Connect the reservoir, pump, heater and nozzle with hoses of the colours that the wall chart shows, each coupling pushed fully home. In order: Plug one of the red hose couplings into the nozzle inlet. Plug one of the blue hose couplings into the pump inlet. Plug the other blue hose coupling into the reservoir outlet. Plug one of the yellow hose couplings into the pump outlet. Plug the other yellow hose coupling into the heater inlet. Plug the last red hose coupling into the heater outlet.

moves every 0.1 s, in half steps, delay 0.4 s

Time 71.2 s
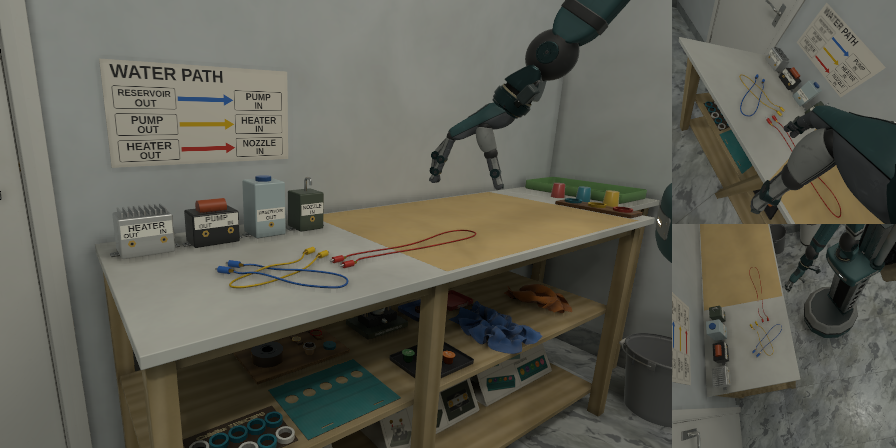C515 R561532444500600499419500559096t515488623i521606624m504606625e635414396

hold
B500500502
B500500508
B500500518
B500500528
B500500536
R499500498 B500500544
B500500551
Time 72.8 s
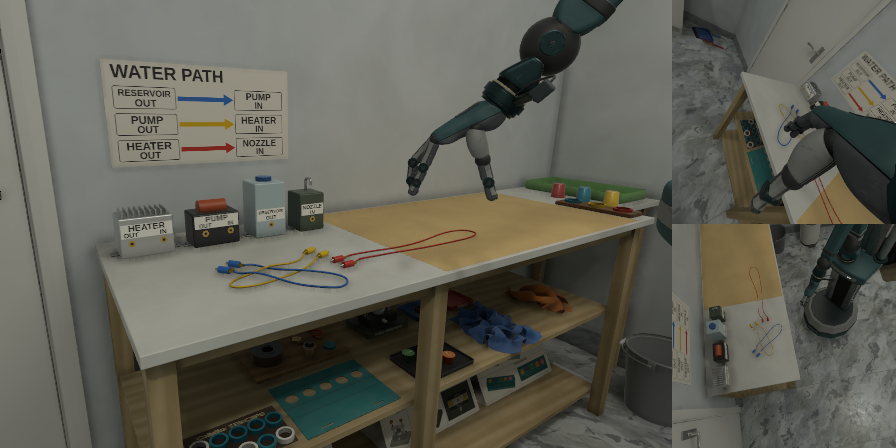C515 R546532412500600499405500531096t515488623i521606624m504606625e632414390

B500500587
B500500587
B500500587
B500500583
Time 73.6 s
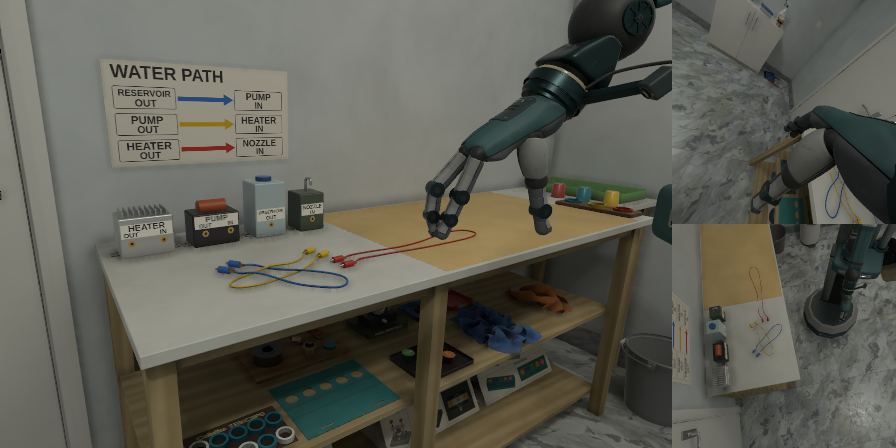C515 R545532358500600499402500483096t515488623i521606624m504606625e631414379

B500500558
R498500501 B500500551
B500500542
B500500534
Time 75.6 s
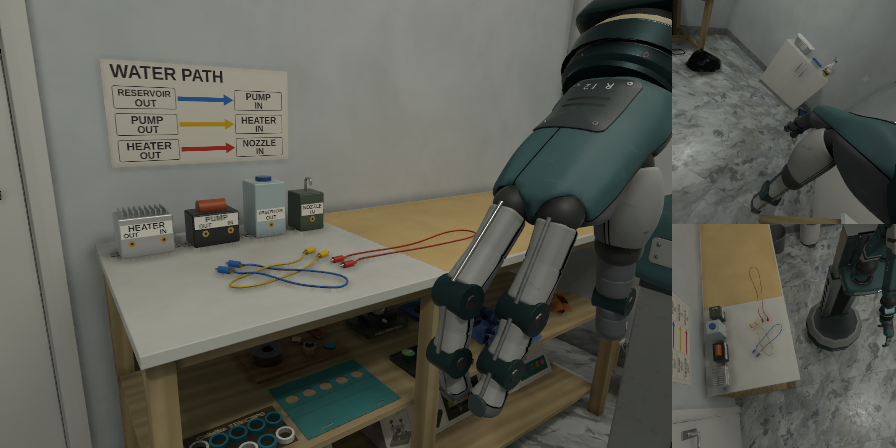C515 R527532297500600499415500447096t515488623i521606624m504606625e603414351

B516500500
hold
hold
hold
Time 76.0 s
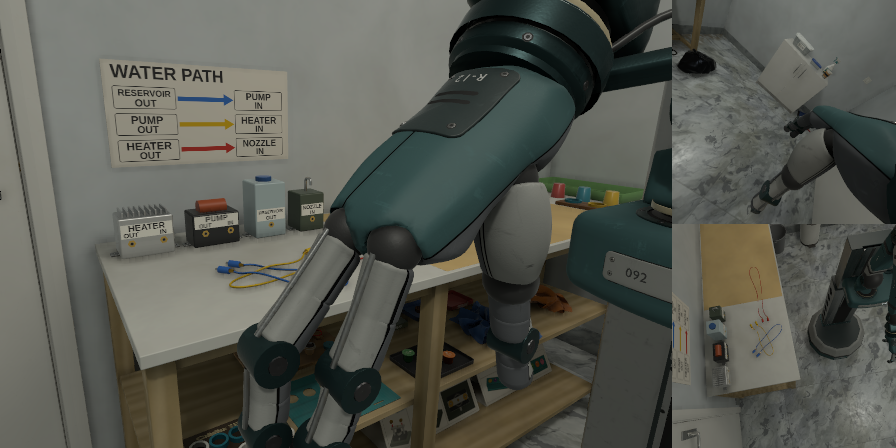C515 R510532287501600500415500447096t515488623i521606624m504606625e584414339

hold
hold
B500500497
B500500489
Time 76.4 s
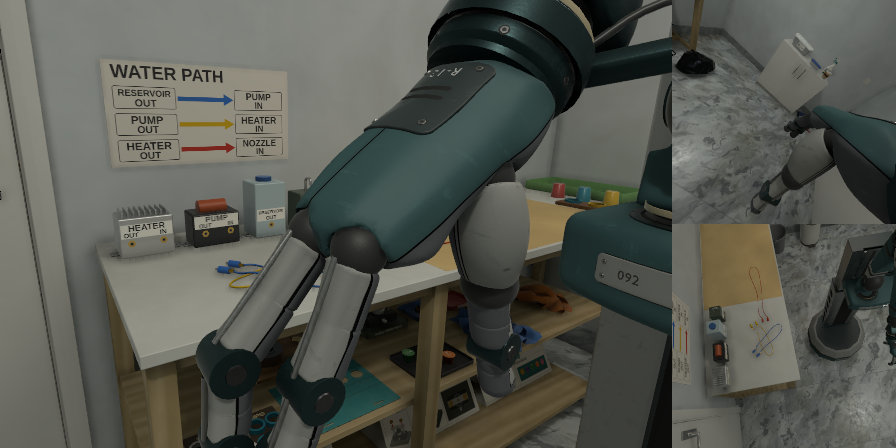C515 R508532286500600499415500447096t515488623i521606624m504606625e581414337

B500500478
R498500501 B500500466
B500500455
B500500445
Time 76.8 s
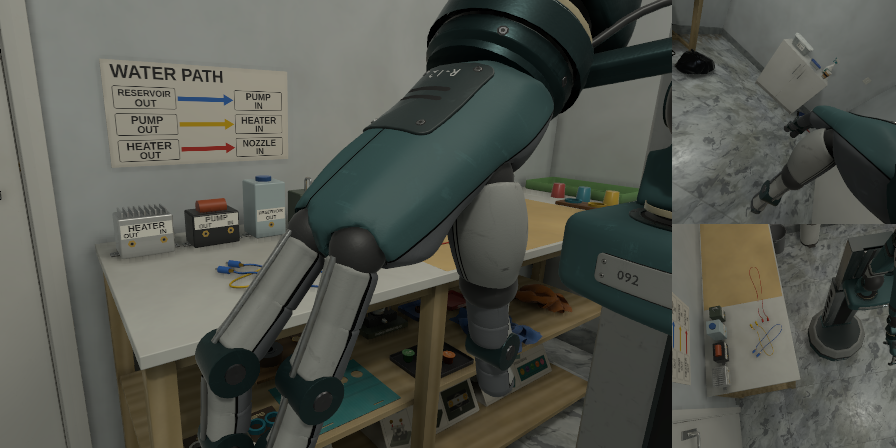C515 R508532286500600499415500447096t515488623i521606624m504606625e581414337

B500500437
R498500501 B500500430
B500500424
B500500419
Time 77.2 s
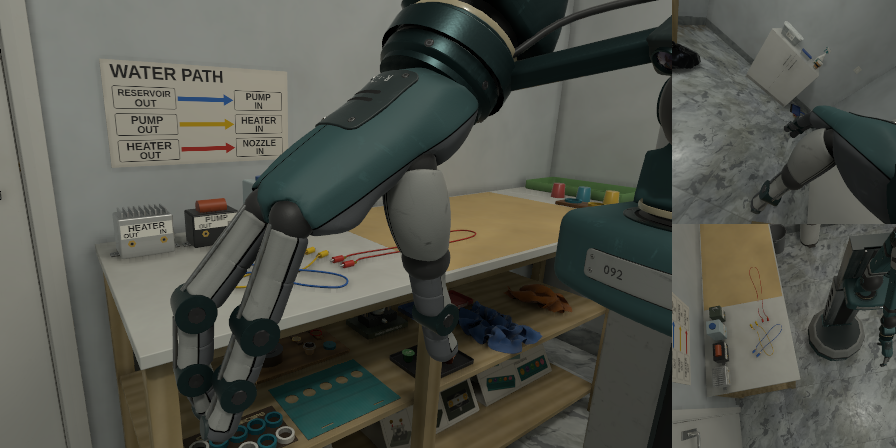C515 R502532296500600499410500456096t515488623i521606624m504606625e580414339

B500500417
R501500502 B500500416
B500500417
B500500419
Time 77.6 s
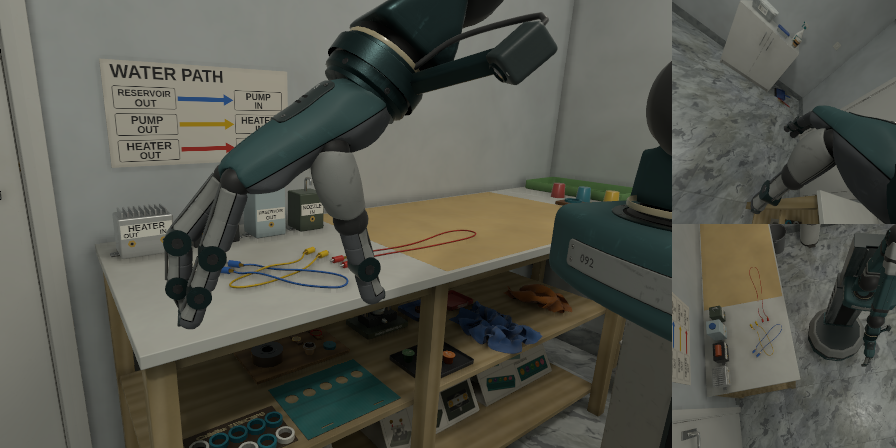C515 R493532317500600499403500475096t515488623i521606624m504606625e578414343

B500500422
B500500428
B500500435
R500500500 B500500444
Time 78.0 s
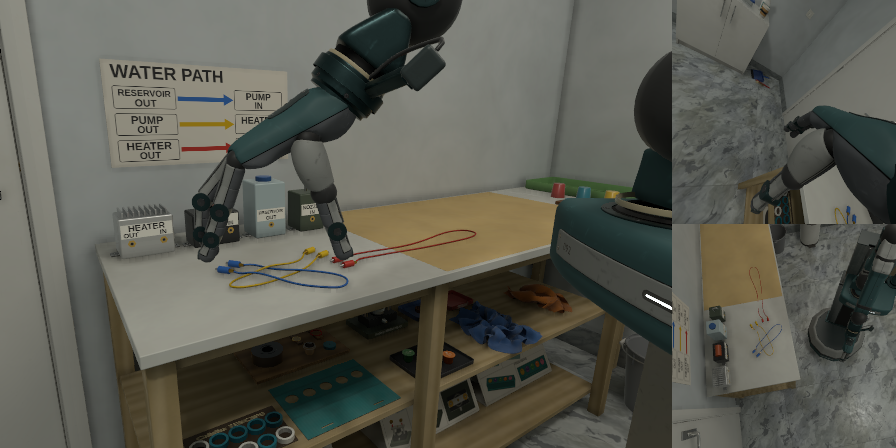C515 R489532343500600499400500499096t515488623i521606624m504606625e577414348

B500500454
B500500464
R500500500 B500500474
B500500486
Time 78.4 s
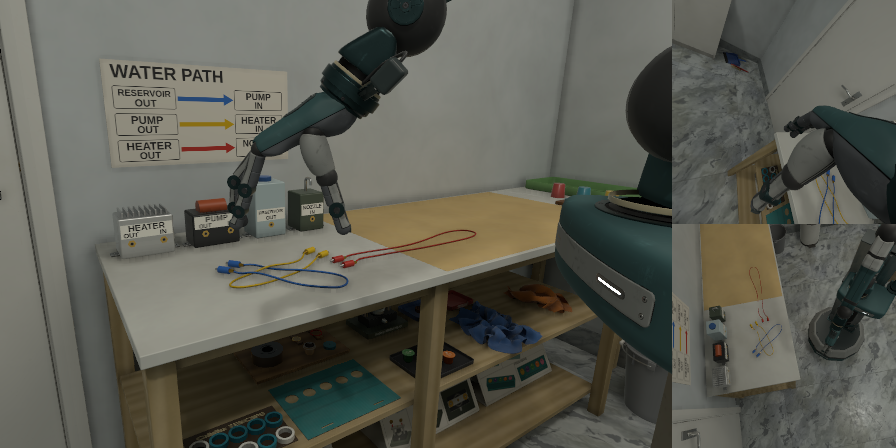C515 R490532365500600499402500519096t515488623i521606624m504606625e578414353

R499500498 B502500492
B509500487
B518500472
R498502504 B528499456
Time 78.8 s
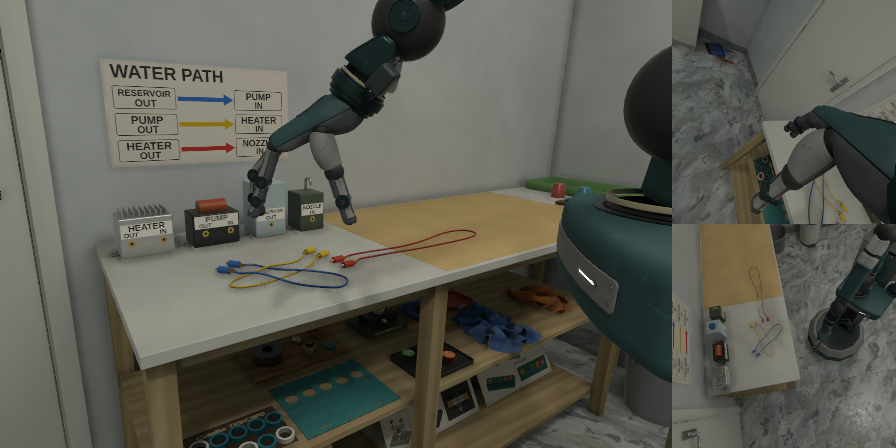C515 R492532376500600499404500528096t515488623i521606624m504606625e578414355

B537498442
B543497433
B547497428
R500500503 B548497426
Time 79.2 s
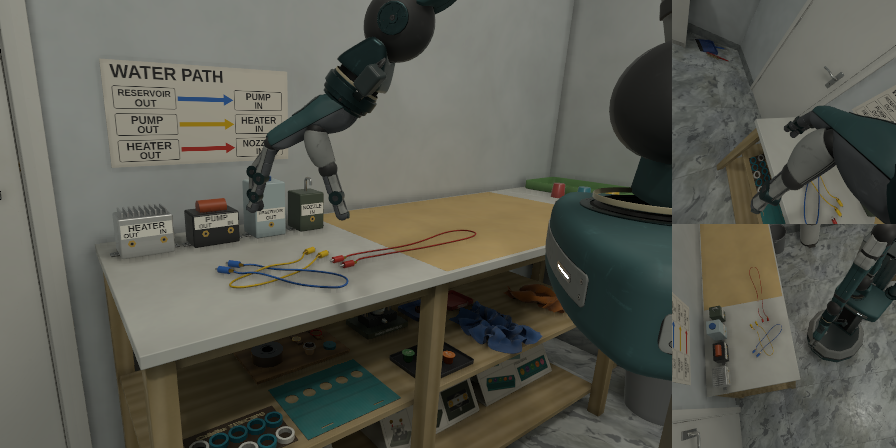C515 R489532383500600499406500533096t515488623i521606624m504606625e575414357

B549497425
B546497428
B541497435
B534498446
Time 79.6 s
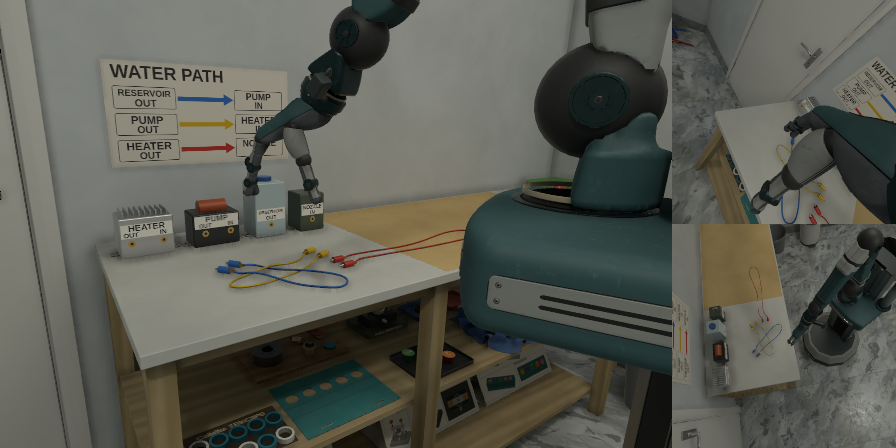C515 R481532410500600500414500551096t515488623i521606624m504606625e562414368

R503498498 B526499461
B517499476
R500498497
R500498497
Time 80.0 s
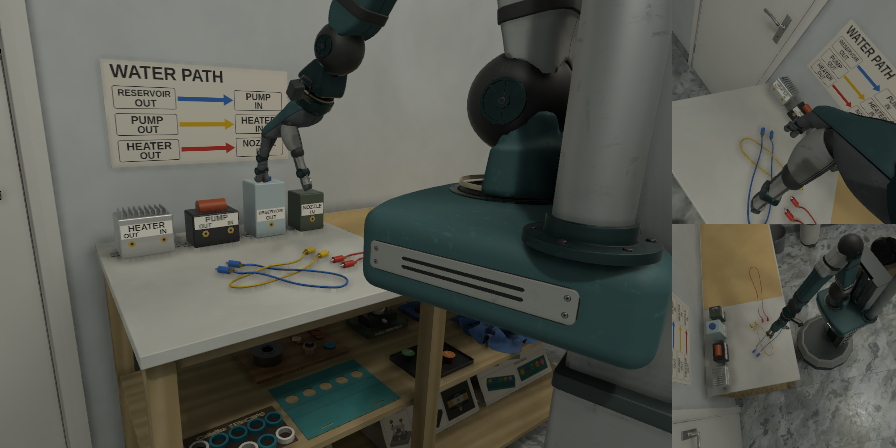C515 R479532440500600499426500567096t515488623i521606624m504606625e549414382

hold
hold
hold
hold
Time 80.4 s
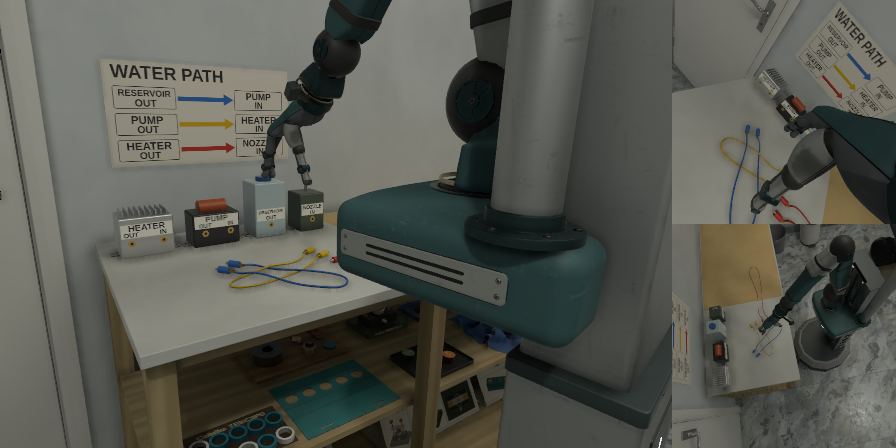C515 R479532449500600499430500571096t515488623i521606624m504606625e545414389

Ri499500500m500491500
Ri497500500m500470494
Ri495500500m501447474
Ri495500500m502448453
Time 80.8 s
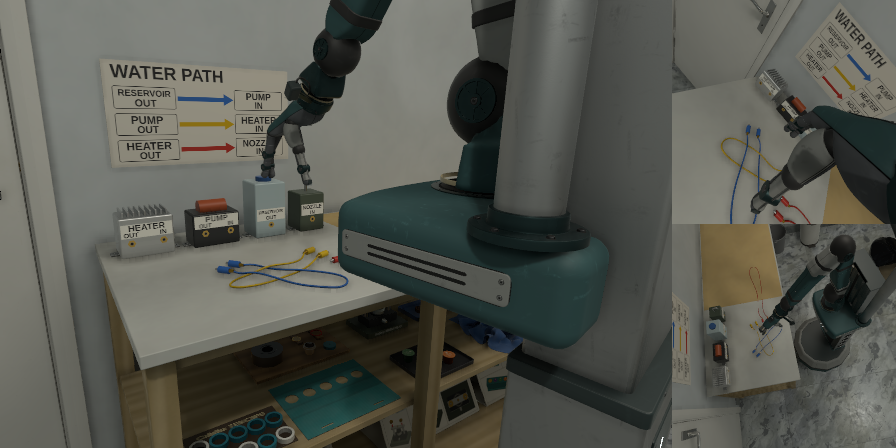C515 R479532449500600499430500571096t515488623i521606624m504606625e545414389

Rm502468456
Rm501489473
hold
hold
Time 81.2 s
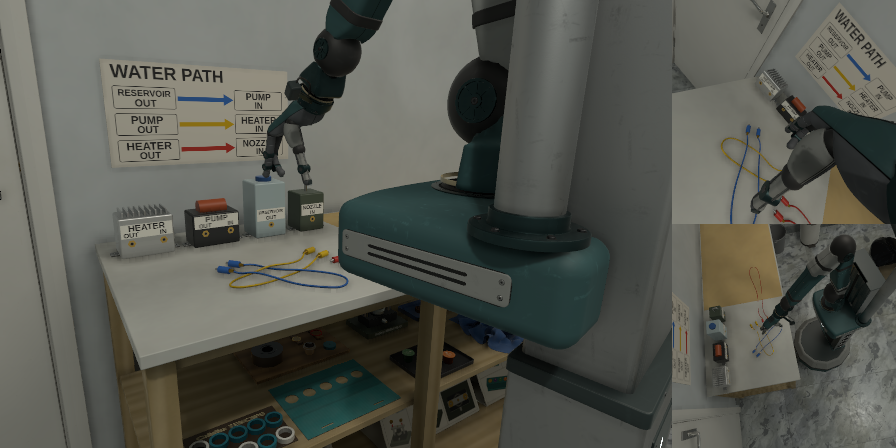C515 R479532449500600499430500571082t515488623i518605624m505564611e545414389

hold
hold
hold
R487500523498506504500t500504501i500492501
R475504547496516508500t500511501i500483498
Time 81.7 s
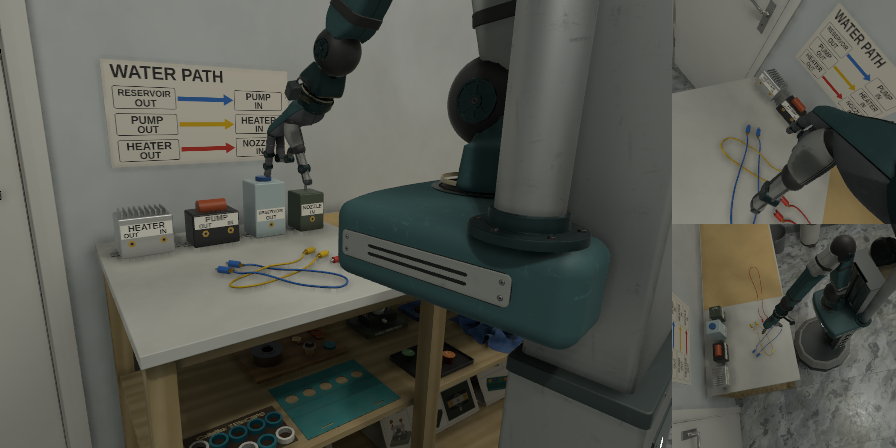C515 R479532449500600499430500571072t515488623i515605624m506543575e545414389

R482526569493528513500t500512501i500484497
R504548575492540516500t500512499i500485488
R539570561492544519500t500511494i501487485
R566582543493544518500t500512487i501489488
R580590532495544516500t500512484i500497493
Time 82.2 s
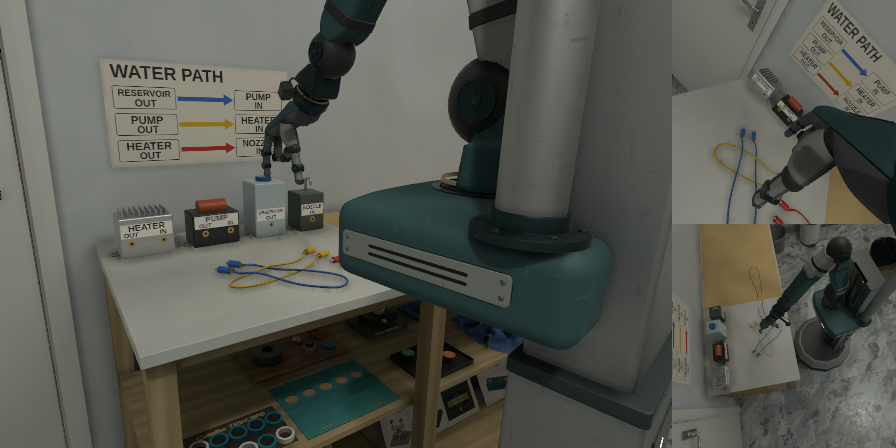C515 R476533455496600498436499576058t515495624i515592624m506543575e542415392

R582590528495544516500t501510487i500498498
R583592527496544518500t500504498i501496499
R585592526498544517500t500509502i502487496m500500497
R586592527498544517500t500503499i500500499m500500499
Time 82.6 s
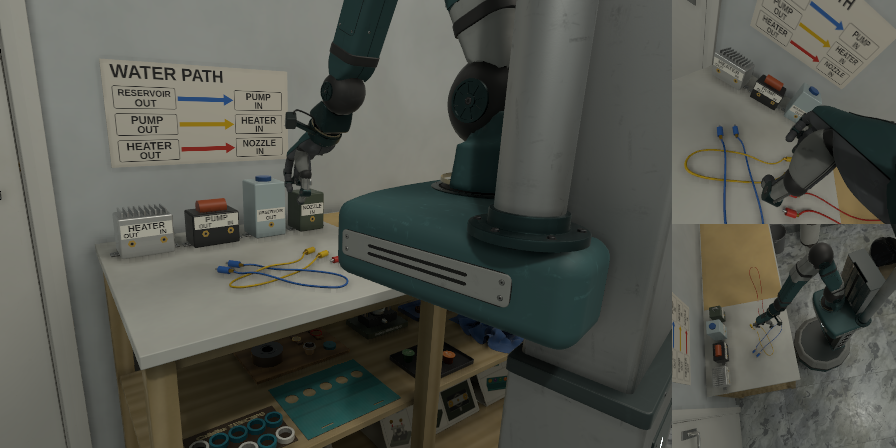C515 R483547465483598495462498592034t516511616i516576609m506543575e533419406

R583588527498544517500t501510494i501495498m500500498
R570572522498536514500t500497496i499505502m500500501
R554554514500528510500t500498499
R534532509500518507500i499504502
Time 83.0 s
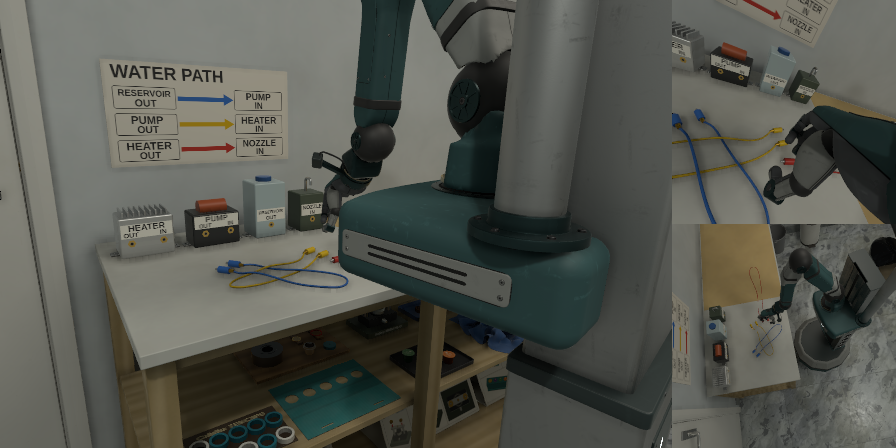C515 R498566471469595499492498600021t516520610i517569606m506543573e528428425

R521518504m500500501
R510506503
hold
hold
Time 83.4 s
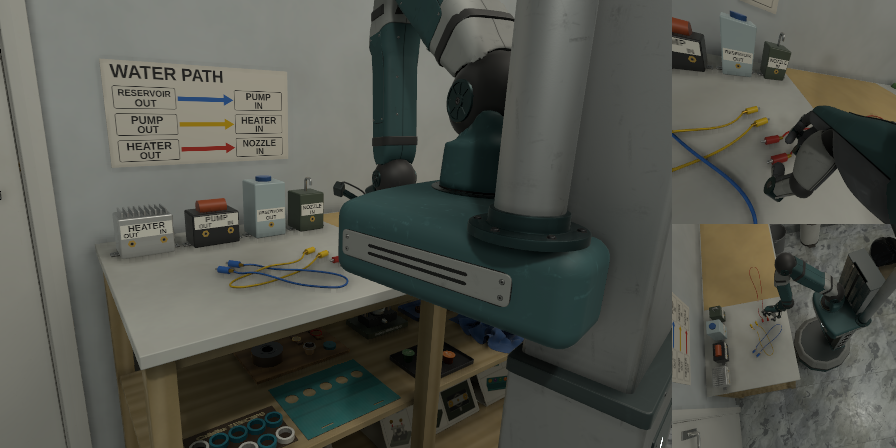C515 R510579475461592506515500599022t516521606i517572607m506543574e529443443

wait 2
R498508507
R493516513
R492522516
R494522512
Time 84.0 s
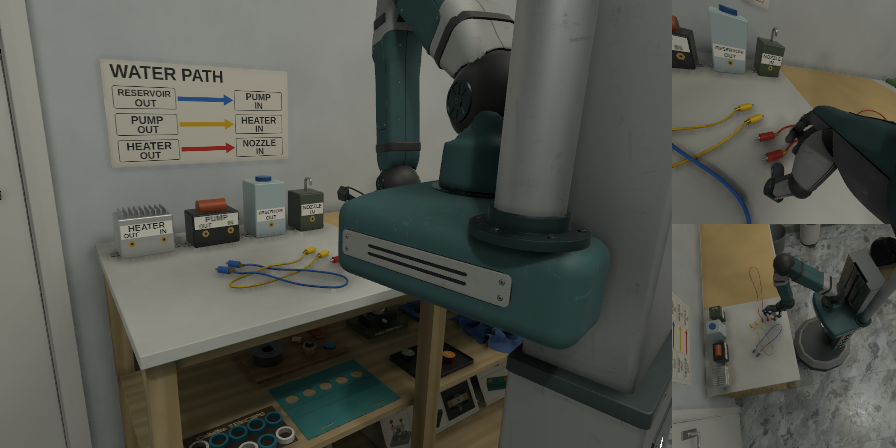C515 R512580475461592507517500599023t516520607i516573608m506543574e530445446

R496524505
R498526501
R498522501
R500516500
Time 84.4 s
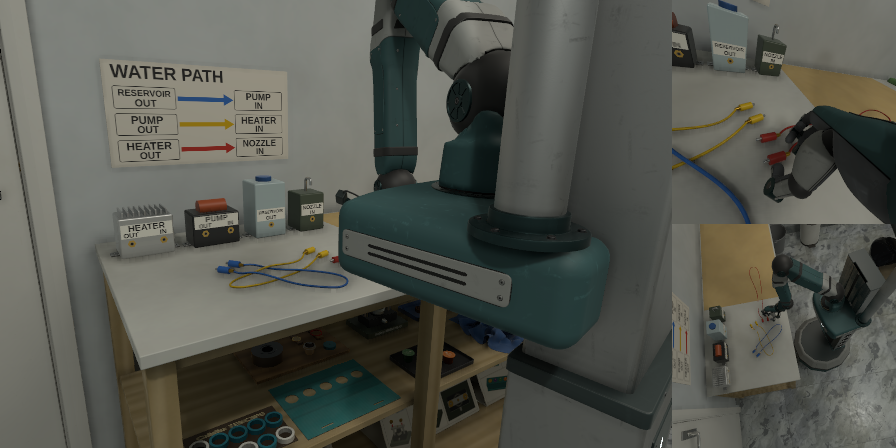C515 R511583477461592507517500599023t516520607i516573608m506543574e529448448

R500510500
hold
hold
R500504500t500505500i500495500
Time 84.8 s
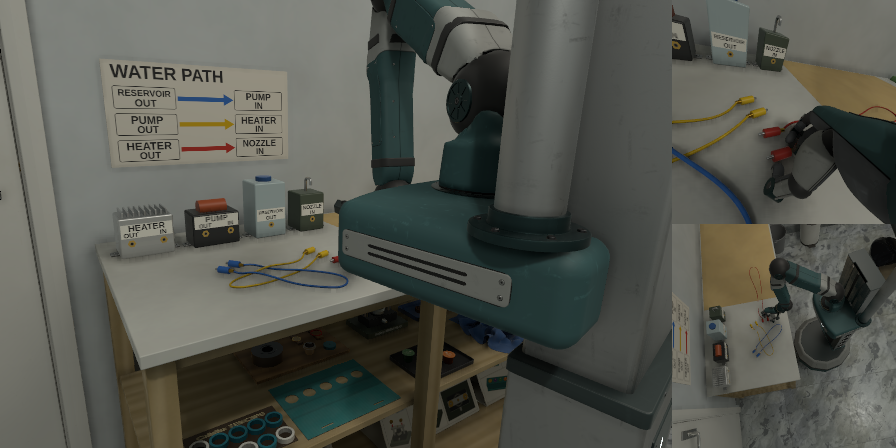C515 R510588478460592507517500599023t516520607i516573608m506543574e527453451

R500502500
R500500500
Ri500496500
Rt500502500i500496500
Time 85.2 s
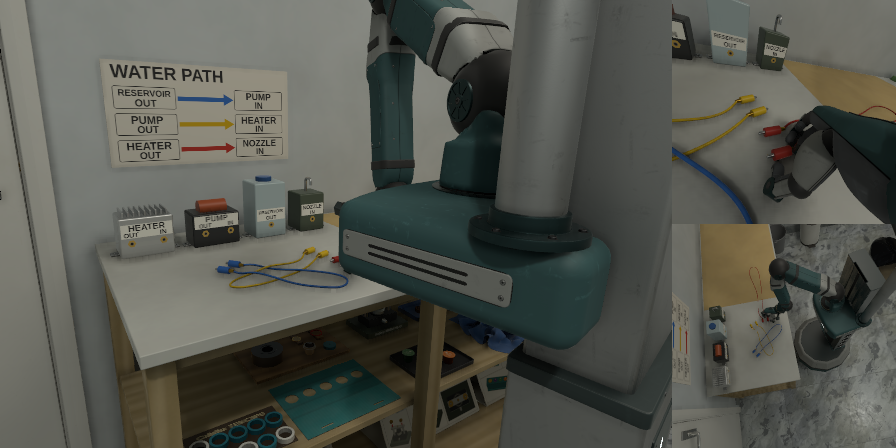C515 R510588478460592507517500599023t517520606i517573607m506543574e527454452

Ri500496500
Rt500503500i500496500
Rt500500501i501495500
Rt500504499i501495498m500500499
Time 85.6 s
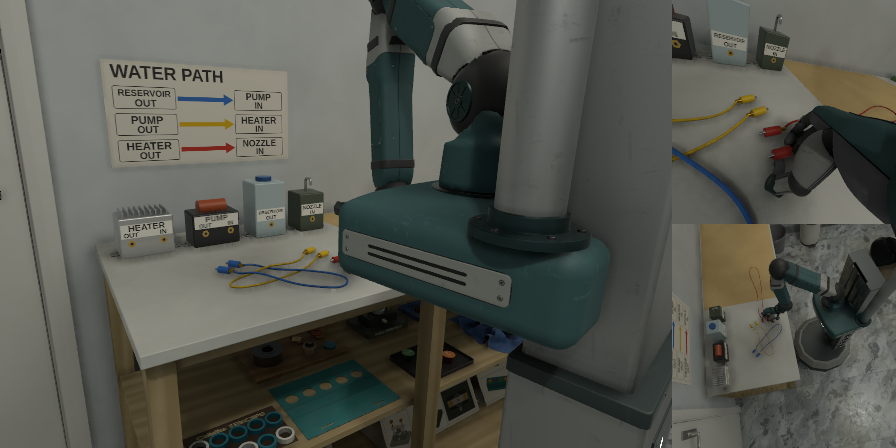C515 R510588478460592506517500599016t517525606i517569607m506543574e527453452

Rt501510496i502490495m500500497
Rt501516494i502486493
Rm500500497
Rt501509497i501493497m500500497
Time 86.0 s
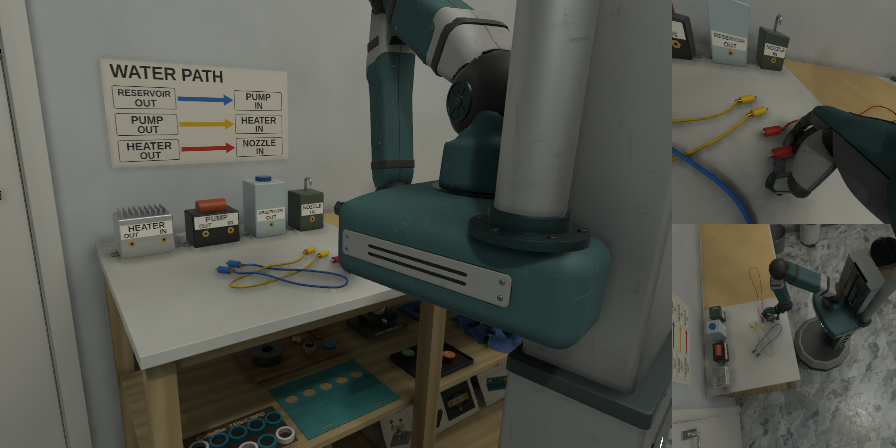C515 R510588478460592507517500599013t517526607i517565608m506543574e527453452

Rt500504499i501496499m500500497
R500494500t500502499i501497499m500500497
R500486500m500500497
R500476500t500504498i501494498m500500497
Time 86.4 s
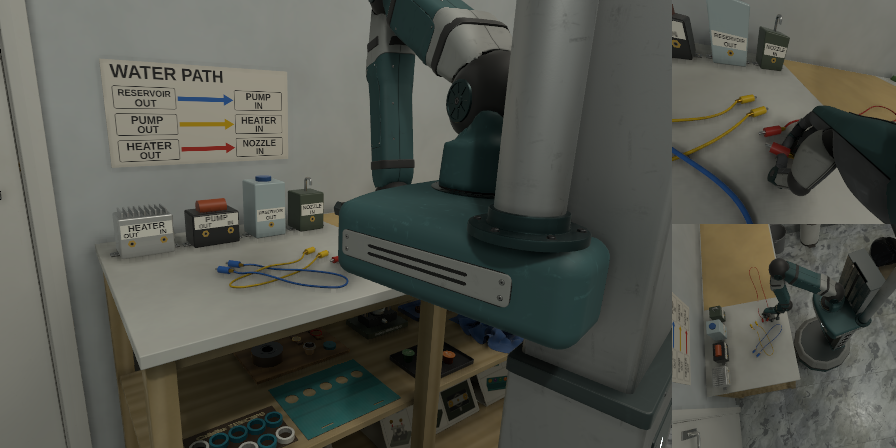C515 R510588478460592507517500599003t518533605i519558605m506543571e527453452

R500472500m500500497
R500472500
R500476500t500505498m500501498
R500484500
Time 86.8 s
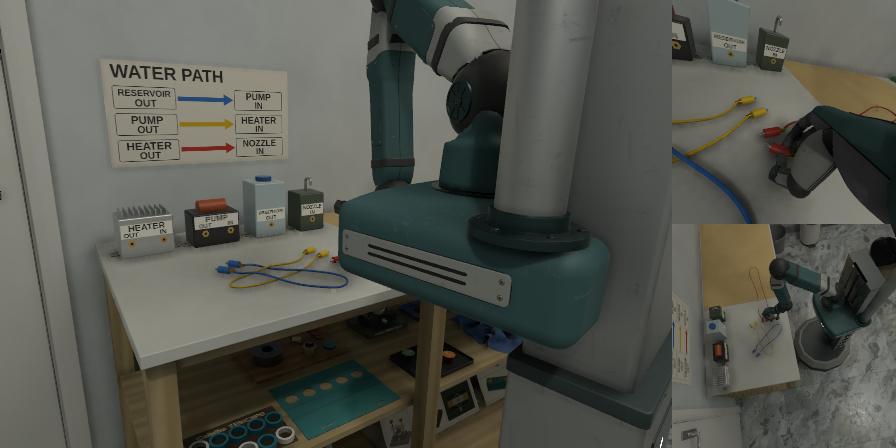C515 R510587478460592507517500599002t518534605i519559606m506543567e528452451

R500492500
hold
hold
hold
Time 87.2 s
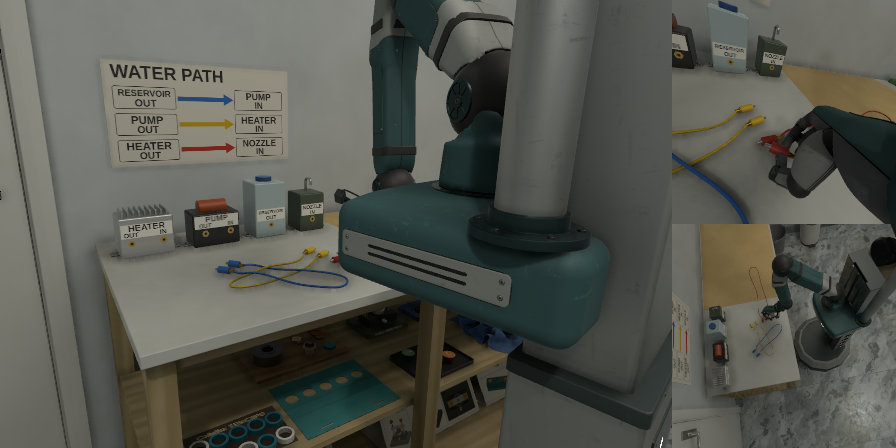C515 R510582478460592507517500599002t518534605i519559607m506543565e529447447

R489490518494506505500t500507497i501492497m500501499
R477478543487512510500i501492496
R465470569481520515500t500508496i501491495
R461470588475528517500t501509496
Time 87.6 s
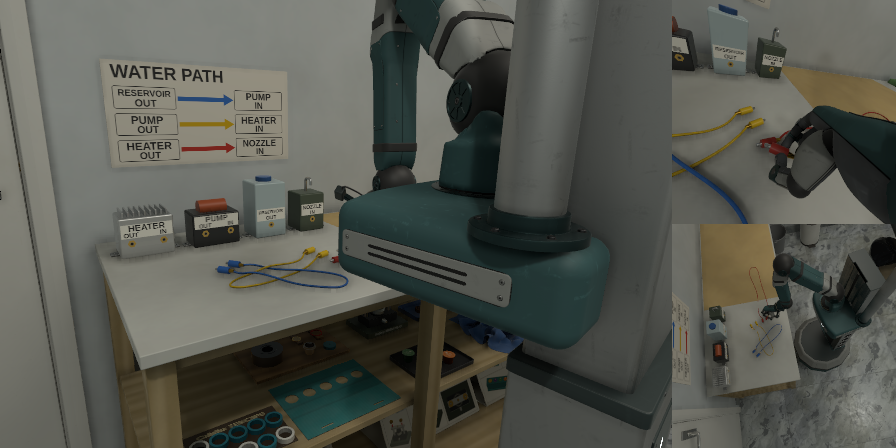C515 R510581478460592507517500599002t518534606i519559607m506544564e529446446

R468478603471536517500t501511495i502489494
R478492610472538516500t501513493i503487493
R487504611474540515500t501514492i503486491
R489508611475540514500t502516491i504484490
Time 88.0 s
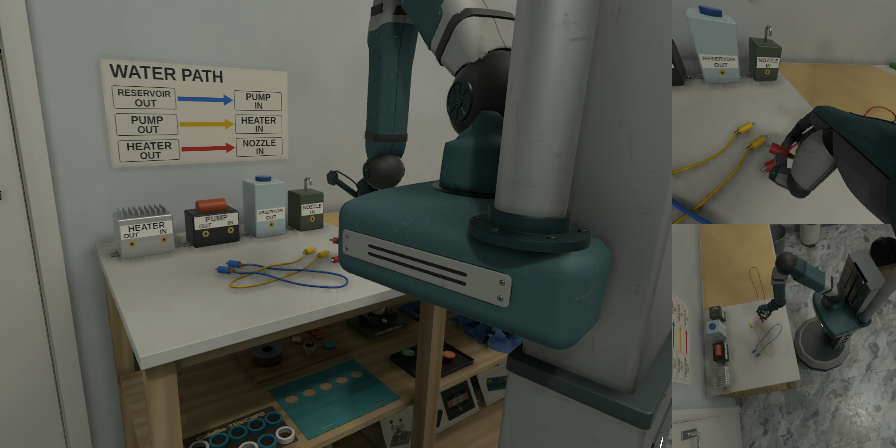C515 R504576488454589502527512596003t518534606i518558607m506545563e529442443

R491510613477540513500t502518489i504483488
R491510613477542513500
R487514611476542511500t501519489i504482488
R480518603477538510500
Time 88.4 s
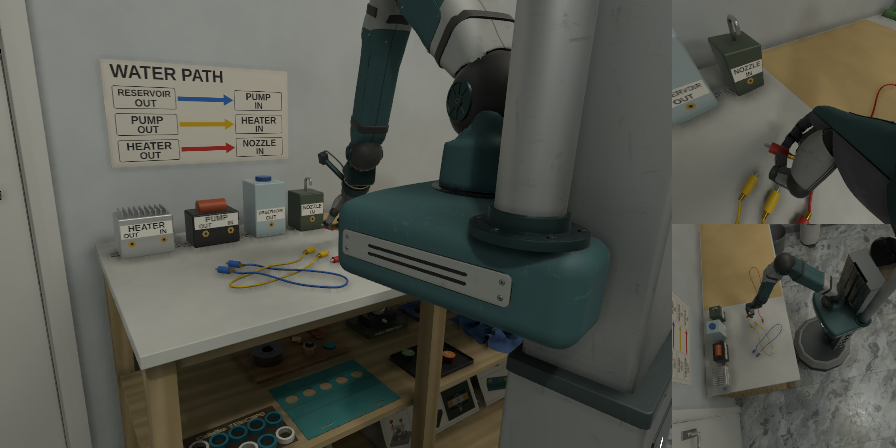C515 R499575510444583499549534581003t518534606i518558607m506545563e530444445

R476520581482530506500
R476516558488522504500
R483510533494512502500
R491506517498506501500
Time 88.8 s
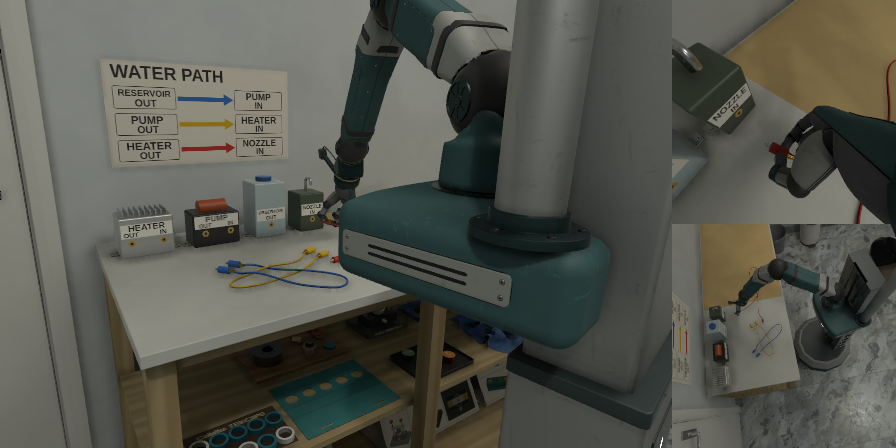C515 R495577533437578502565551556002t519534606i518558607m506545563e529456454

hold
Rt501515491i503484490
Rt500511494i502488493m500500499
Rt500508496i502490495
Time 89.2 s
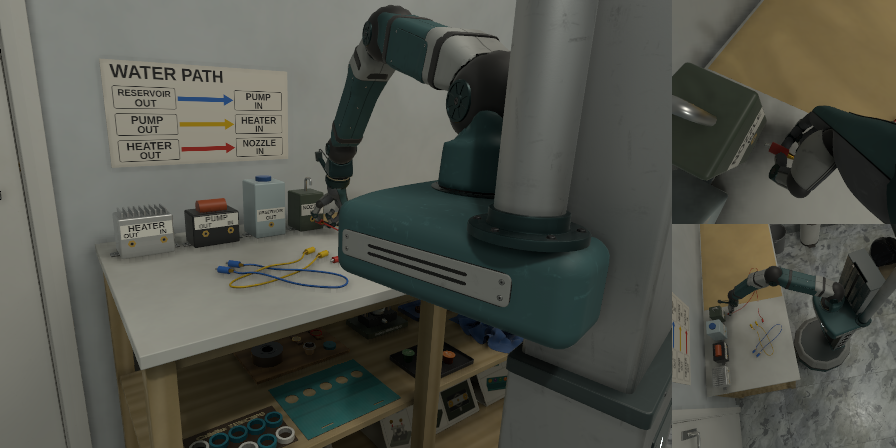C515 R491581543436577504570557542002t519534606i518558608m506545563e526469460

hold
hold
R497502502
R494504505
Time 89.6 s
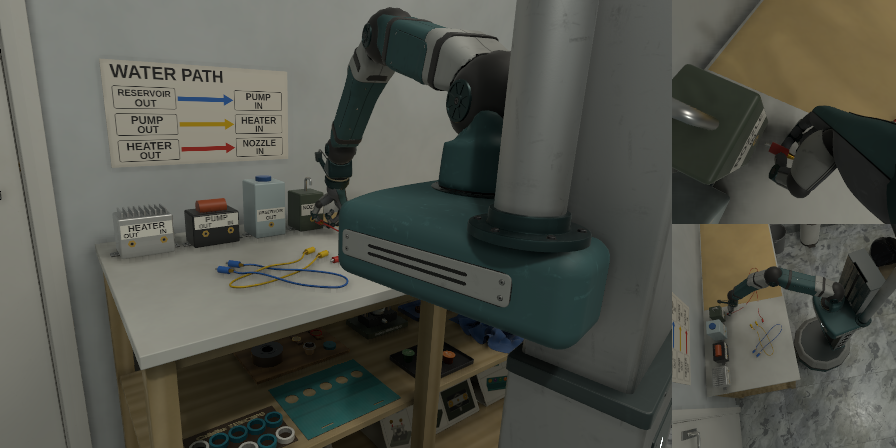C515 R491581544436576505571557542002t518534606i518558608m506545562e526470460

R492504509
R494500509500500500500
R494498509
R495500506
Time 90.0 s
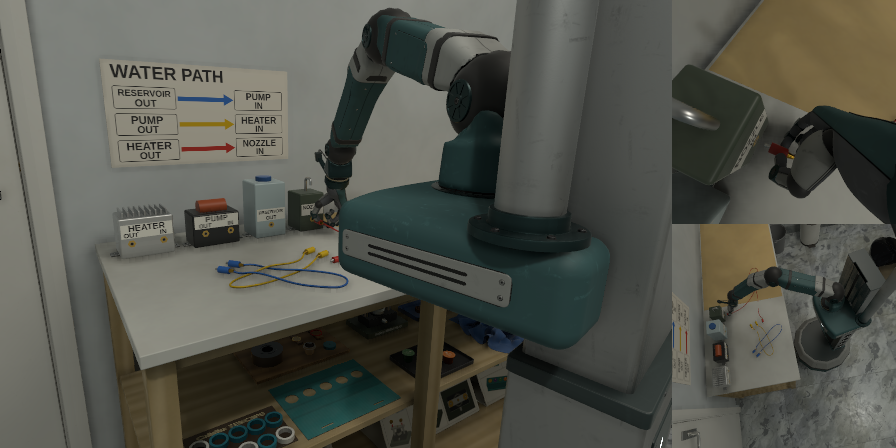C515 R490581544435576505570557542003t518534606i520558608m506545562e526470460

R493500508
R494498509
R494494509
R493490508t501511495i501489493m500500501
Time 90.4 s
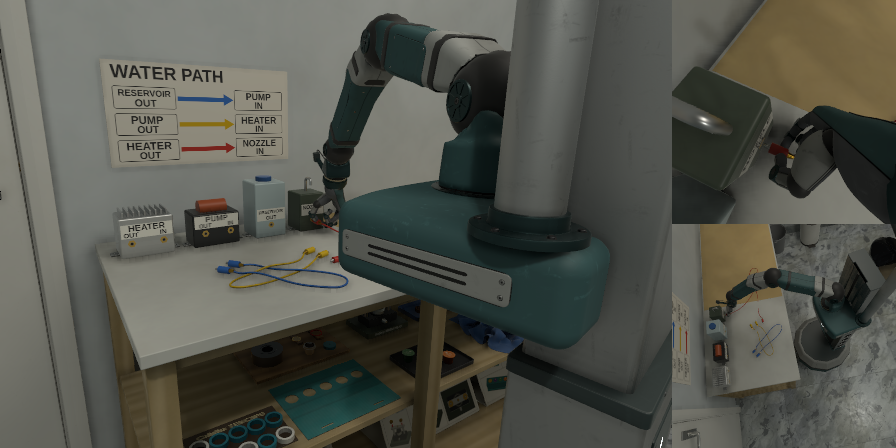C515 R489581546435576504570557542003t518534606i520558608m506545562e525473461

Rt502513494i502487492
Rt503514492i503485490
R496498505t503516491i504484489
Rt503518490i504482488
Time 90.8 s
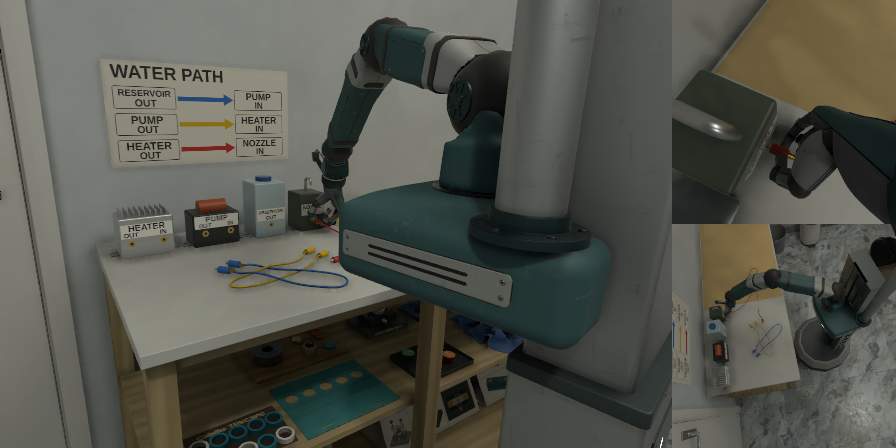C515 R488581547435576504570557542003t517534606i519558608m506545562e525474461

Rt503519490i504481487
hold
R493496508500498500500
R488498511
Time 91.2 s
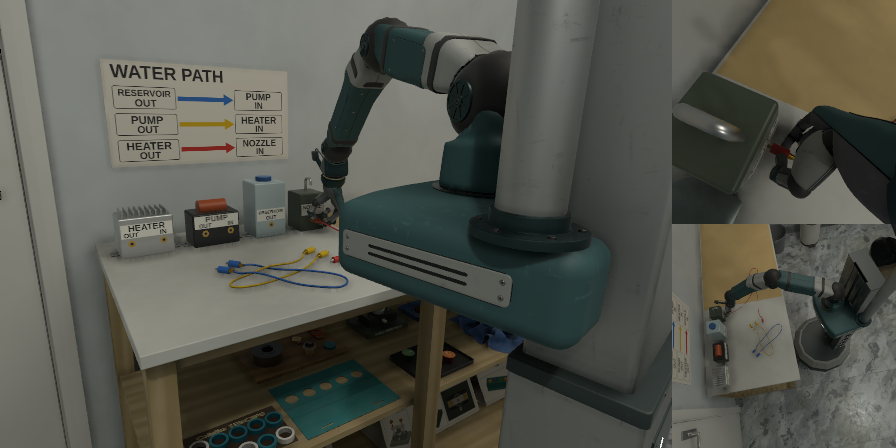C515 R488581547435576504570557542002t517534606i518558608m506545563e525474461

R485498514
R485496514503498500500
R487494515
R485494517
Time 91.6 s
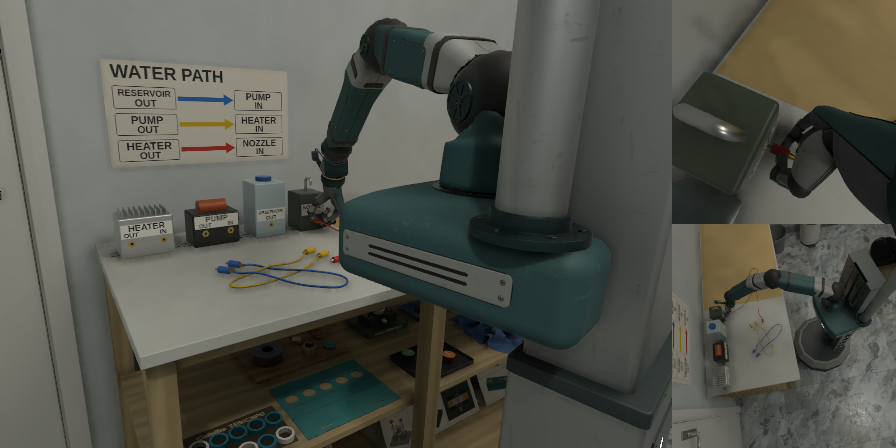C515 R488581548435576504570557542002t517535606i519558608m506545563e525474461

hold
hold
R489496508
hold
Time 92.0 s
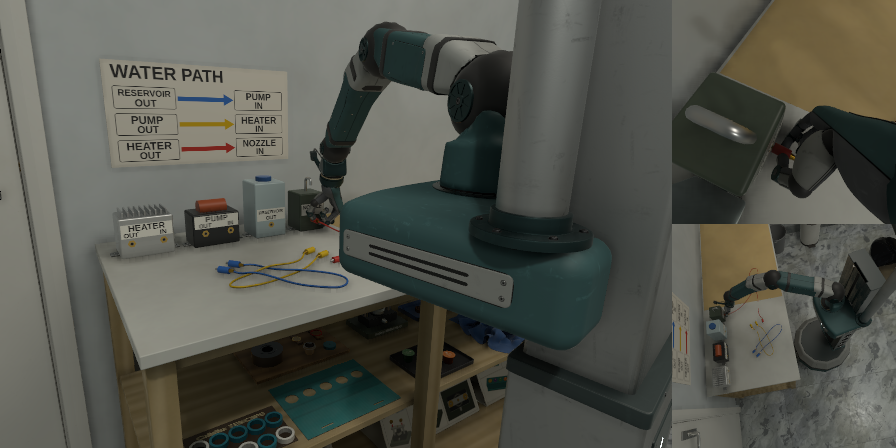C515 R487581549435576504570557542002t516535606i518558608m506545563e524476461

hold
R494498505
R500500500500500500500
R502502499
R502500499
R502500499
Rt503518489i504481488
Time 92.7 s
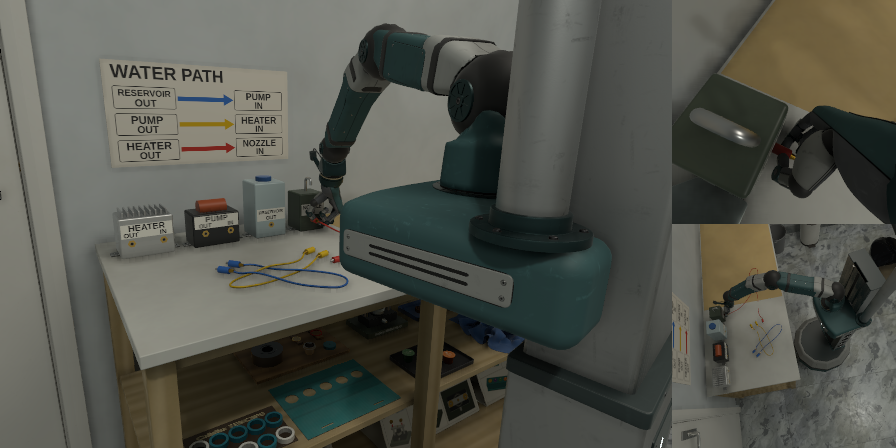C515 R487581549435576504570557542001t516535606i519558608m506545563e524477462

hold
Rt502517490i503483489
Rt502514492i503486491
Rt501506497i501494497
R498500501t500499500i499500500
